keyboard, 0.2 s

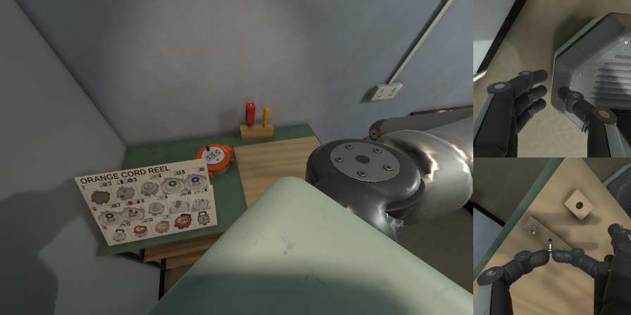R 477 694 404, -1 100 -3, -56 -3 -83, 3, tips 0 -13 130, 23 79 145, 0 8 131, -23 81 144. L -249 1103 -231, 0 100 1, 69 -1 72, 13, tips 0 17 145, 23 -15 147, 0 -15 147, -23 -15 147. Base. Head -46 52. Camera 1539, 0 79 62, 100 0 0

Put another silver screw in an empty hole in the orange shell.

R> a17 r13 w5 q1 x3 ring 0 -2 0
